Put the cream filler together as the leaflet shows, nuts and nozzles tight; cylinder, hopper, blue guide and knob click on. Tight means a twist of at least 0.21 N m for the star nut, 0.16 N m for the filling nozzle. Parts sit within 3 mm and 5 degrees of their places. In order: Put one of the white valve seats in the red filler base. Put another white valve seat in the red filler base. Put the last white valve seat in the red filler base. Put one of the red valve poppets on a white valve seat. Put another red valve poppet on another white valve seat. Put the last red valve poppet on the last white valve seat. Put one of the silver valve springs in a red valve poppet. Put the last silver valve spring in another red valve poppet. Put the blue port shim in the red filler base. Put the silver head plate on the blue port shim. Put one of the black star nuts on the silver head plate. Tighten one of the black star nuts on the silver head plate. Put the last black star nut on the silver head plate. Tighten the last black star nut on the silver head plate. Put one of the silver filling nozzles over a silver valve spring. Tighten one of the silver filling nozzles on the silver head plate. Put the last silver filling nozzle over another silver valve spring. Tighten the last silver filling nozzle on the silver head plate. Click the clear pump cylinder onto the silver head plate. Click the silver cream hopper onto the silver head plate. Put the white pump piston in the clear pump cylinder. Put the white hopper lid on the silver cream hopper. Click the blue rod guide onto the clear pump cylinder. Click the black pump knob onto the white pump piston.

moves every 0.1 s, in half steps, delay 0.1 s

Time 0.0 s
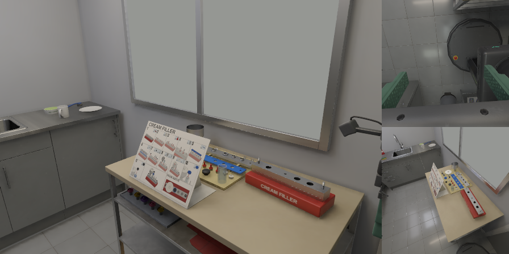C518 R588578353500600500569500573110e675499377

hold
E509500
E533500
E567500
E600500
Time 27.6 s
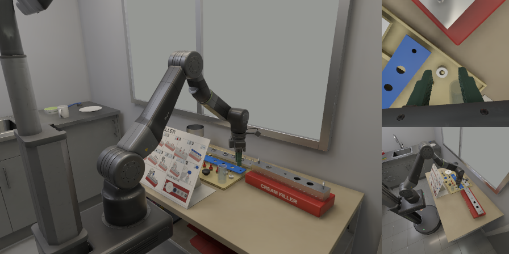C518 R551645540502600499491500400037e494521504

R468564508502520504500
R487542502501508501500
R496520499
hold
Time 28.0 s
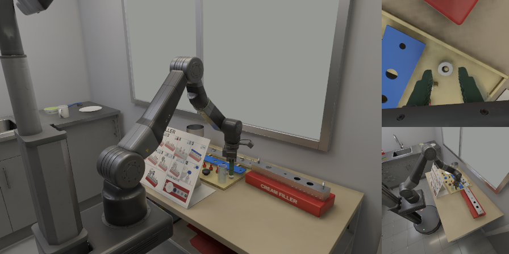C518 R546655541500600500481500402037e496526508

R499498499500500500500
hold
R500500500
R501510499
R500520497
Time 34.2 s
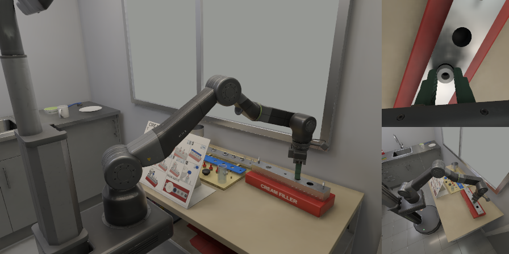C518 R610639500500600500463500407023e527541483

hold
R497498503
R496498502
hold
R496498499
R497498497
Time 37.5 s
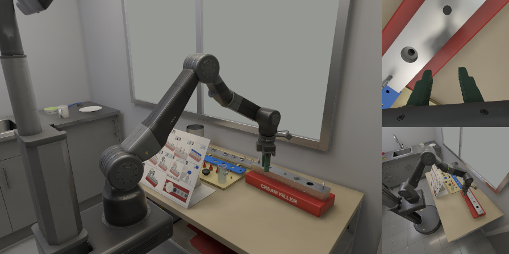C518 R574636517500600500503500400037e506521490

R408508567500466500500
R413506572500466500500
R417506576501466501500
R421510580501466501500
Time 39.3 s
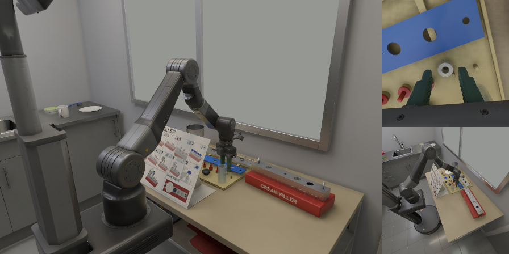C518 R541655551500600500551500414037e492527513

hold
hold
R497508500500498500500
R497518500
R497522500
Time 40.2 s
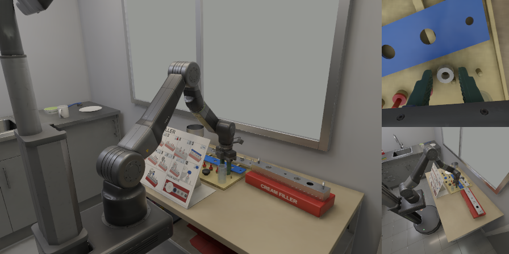C518 R541660551500600500552500414037e493530515

R500498497500500500463
hold
hold
hold
hold
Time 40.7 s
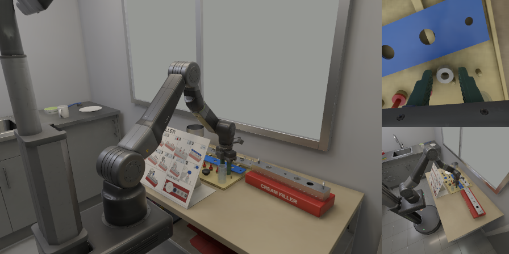C518 R541660551500600500552500414024e493530515

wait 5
R497500500
hold
hold
R497480500
R500460497
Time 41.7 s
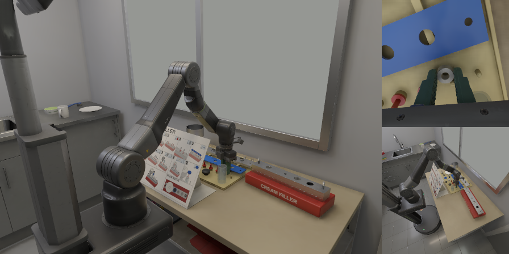C518 R541659551500600500552500414024e493530515

R516442474
R537440447
R556450426500498500500
R564464415
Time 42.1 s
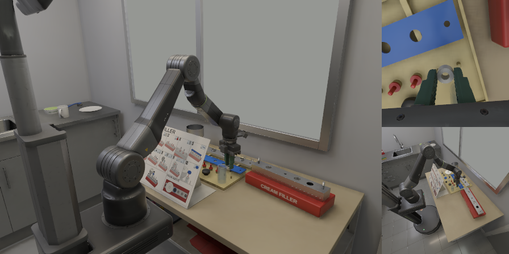C518 R548648542500600500552500415024e494522506

R570472412
R574472413
R579472417499498499500
R580472422
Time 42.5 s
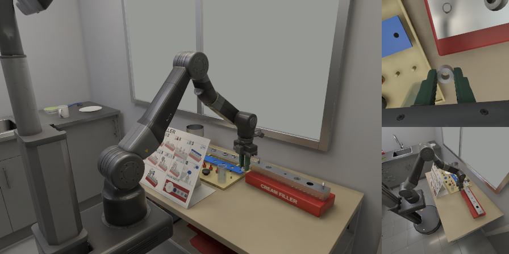C518 R564642524500600500553500415024e502520495

R583472424
R586472427500498500500
R587472431
R590472437
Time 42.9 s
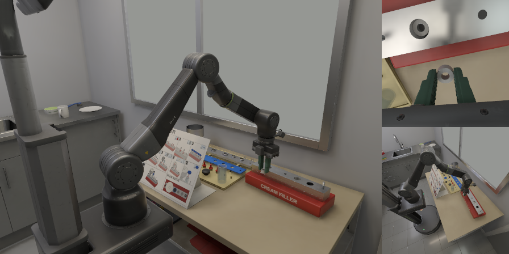C518 R582636508500600500554500416024e511523486

R593472440
R595472444499498499500
R598472449
R598476452
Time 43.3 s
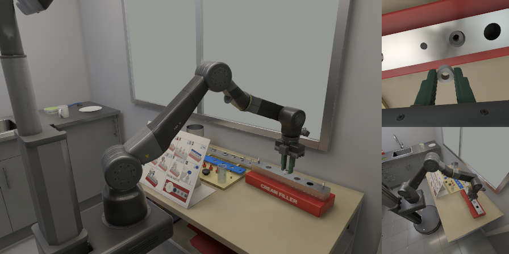C518 R603630496500600500555500416024e521531480

R587502458
R570530467501498499500
R541542481
R514534494
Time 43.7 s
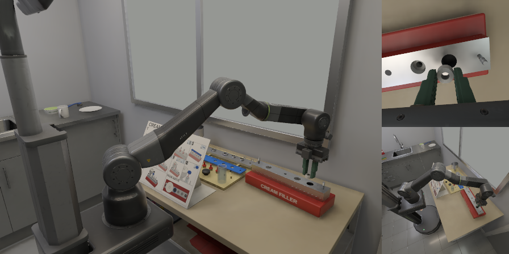C518 R619635489499600500556501417024e532545477

R497516500
R494506500
hold
hold
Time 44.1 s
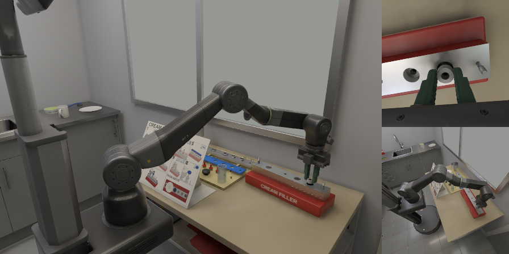C518 R619637489500600500556500417024e532546477

R499502501
R499506501
R499506501
R497504500
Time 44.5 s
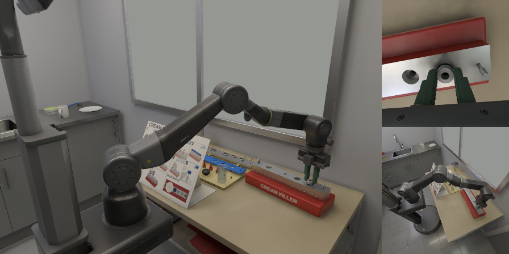C518 R619639489500600500556500417024e533547477

R497502500
R499500501
R497498503
hold
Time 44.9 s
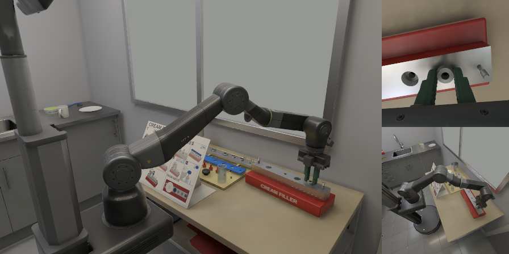C518 R619639489500600500556500417024e533547477

R494498500
R496498496
hold
R500498497
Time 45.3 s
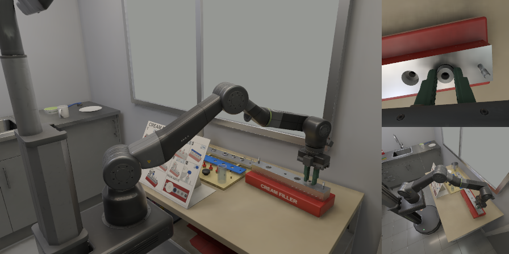C518 R619639489500600500556500417024e533547477

R501498501
R500498503
R497500503
R494502500
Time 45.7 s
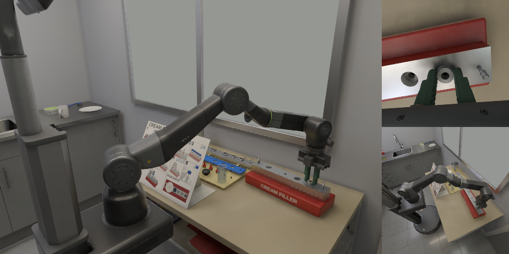C518 R619640489500600500556500417024e533547477

R494502500
R497502500
hold
hold
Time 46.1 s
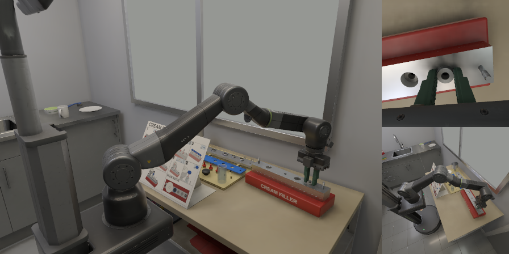C518 R619641489500600500556500417024e533548477

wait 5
R496496502500500500513
hold
hold
hold
hold
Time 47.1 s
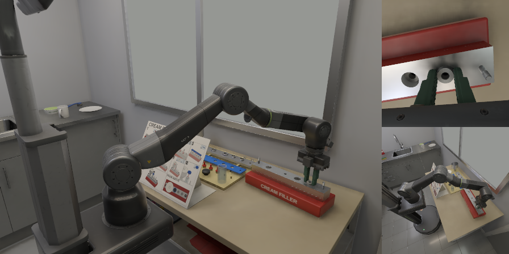C518 R619640489500600500556500417034e533547477

hold
hold
hold
R494482500
R489466506
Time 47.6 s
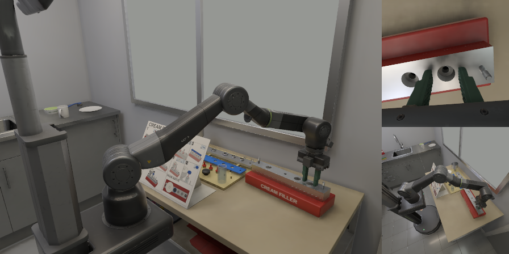C518 R619639489500600500556500417037e533547477

R462462525
R433472547500500500497
R417482562
R411494564
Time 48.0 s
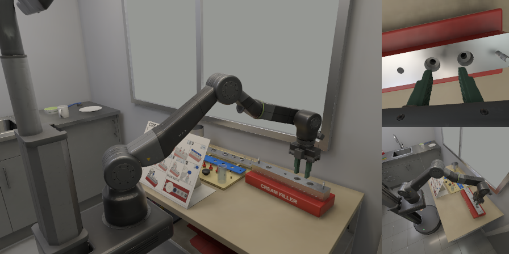C518 R607633498500600500556500417037e524535481

R410502566
R410502566499500501496
R410500566
R410500566500498500500
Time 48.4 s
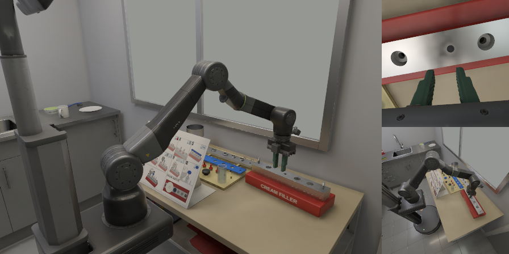C518 R588634512500600499556499417030e513526488

R408500565
R408500565500500500496
R410500566
R410500566
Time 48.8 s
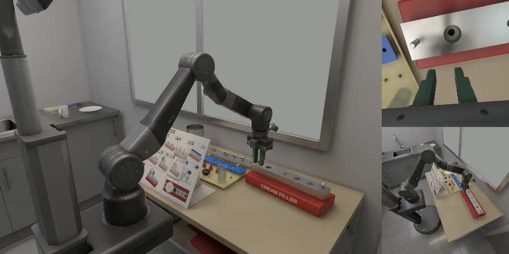C518 R569634526501600499556499417026e502520494

R411502564501498501500
R411500564501498501496
R411500564
R411502564
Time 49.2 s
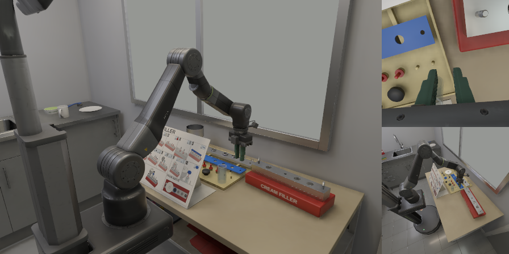C518 R551635541500600500557500418022e491517501

R412512563
R418526560
R435550546
R455566529500498500497
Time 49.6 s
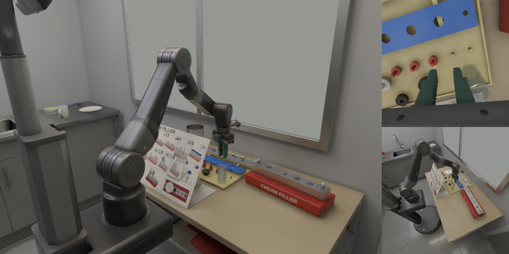C518 R534641553500600499557499418022e484518509

R478560515500498500497
R492540503
R499518499501500501497
hold
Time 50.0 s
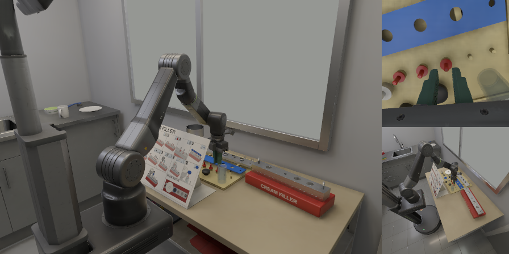C518 R531651555500600499558499418019e485523514

hold
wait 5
R501500496
hold
hold
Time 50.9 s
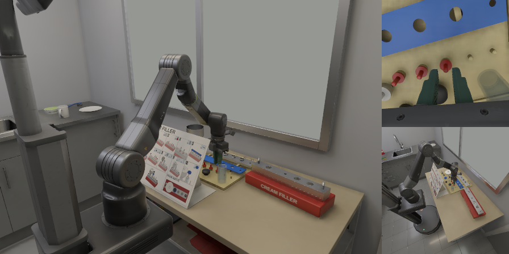C518 R531651555500600500558500418019e485523514

hold
R499508499
R497520497501500499500
R498524496
R500520497
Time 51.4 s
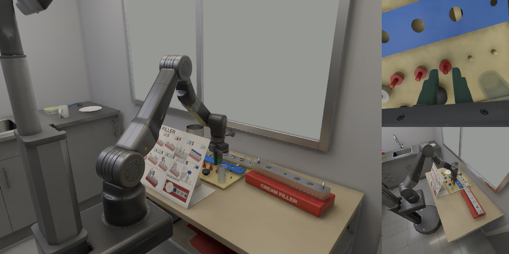C518 R531654555500600500558500418019e486525515

R500512500
hold
hold
R500498497500500500481
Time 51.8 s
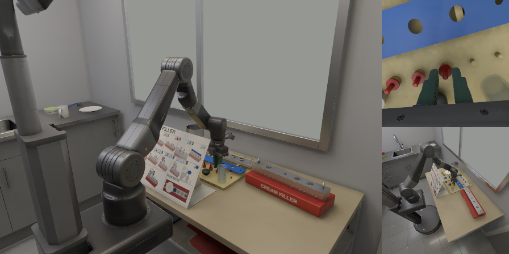C518 R531656555500600500558500418019e486526516

hold
hold
R499498499
hold
hold
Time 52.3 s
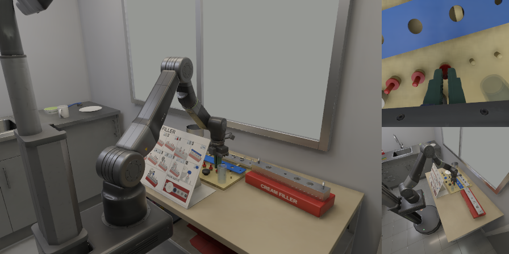C518 R531656555500600500558500418007e486526516

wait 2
R500484497
R500464497
R505438491
R515422481
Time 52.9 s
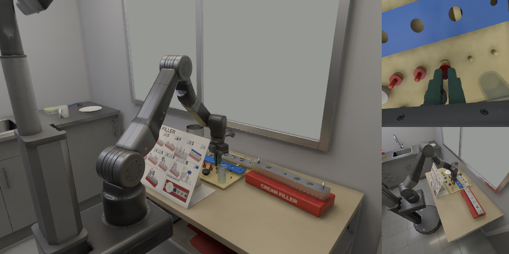C518 R532649555500600500558500418007e485522512

R536430459
R555452439
R569468430
R578474433
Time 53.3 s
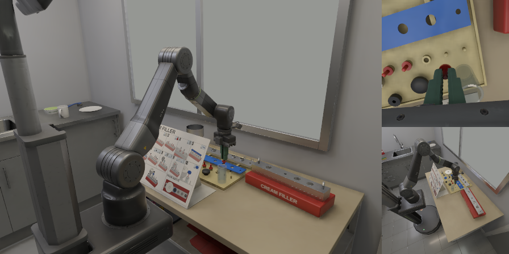C518 R542638544500600500558500418007e488516503

R582476440
R586478447499502499500
R589476455
R592476464
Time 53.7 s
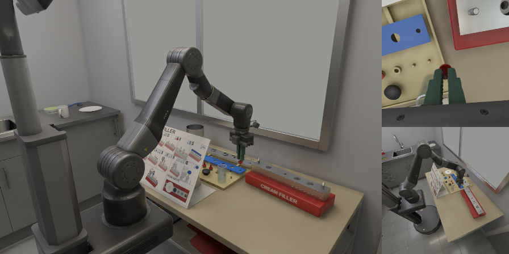C518 R561633532500600500557500418007e497517496

R595476472
R596480478
R589490485
R575504491
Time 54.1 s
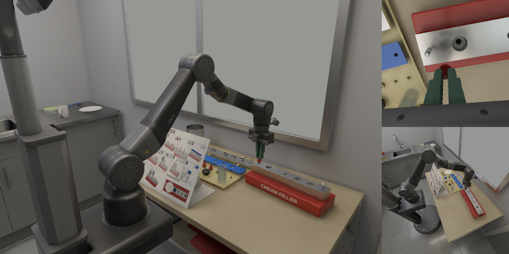C518 R581629527500600500557500418007e507525494

R544518495
R516522498
R499514499
hold
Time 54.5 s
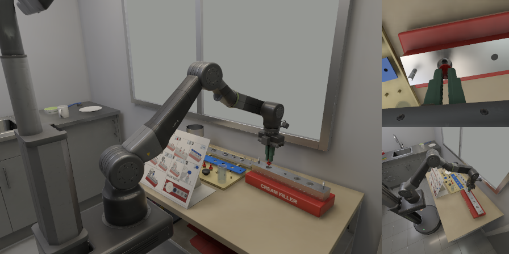C518 R587633527500600500557500418007e512530495

R497498500
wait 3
R497498500
hold
R497498500
R497498500
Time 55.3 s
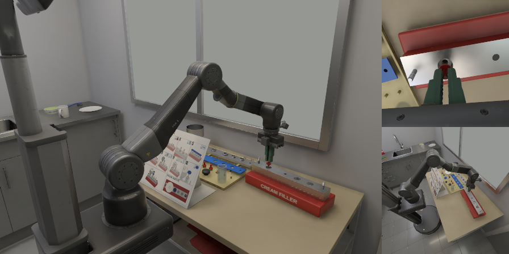C518 R587633527500600500557499418007e512530495

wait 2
R499504499
R499512499
R499514499
R497512500
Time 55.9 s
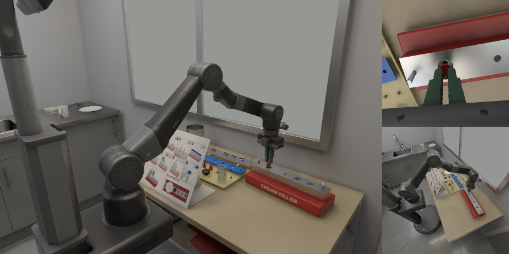C518 R587635527500600500557499418007e512531495

R497518500
R497524500
R499522499
R499512499500500500513
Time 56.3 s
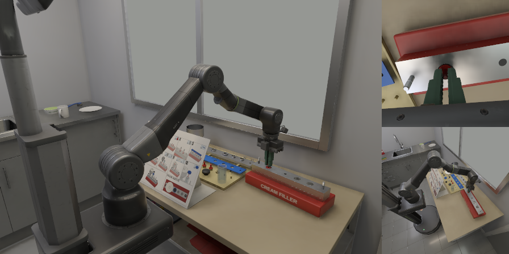C518 R587640527500600500557499418007e514533496

hold
hold
hold
hold
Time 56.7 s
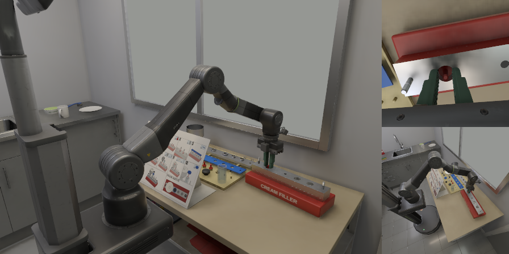C518 R587640527500600500557499418020e514533496

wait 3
R497482500
R493462502
R475440512
R453434524500502500500
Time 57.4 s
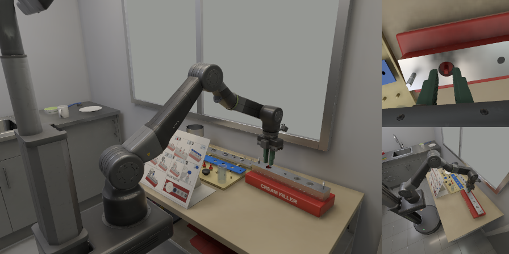C518 R585634528500600500557500418020e511529495

R427460539
R409498549500502500500
R401518555
R401520555501502501500
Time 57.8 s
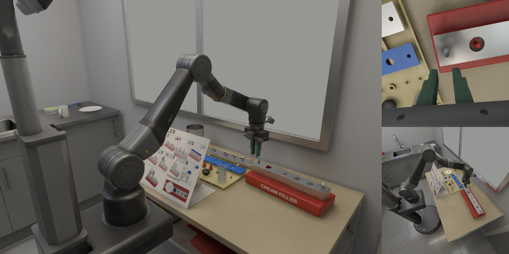C518 R568630538501600500556499417020e500522499

R401520552
R401520552500502500500
R401520552500502500500
R401520552
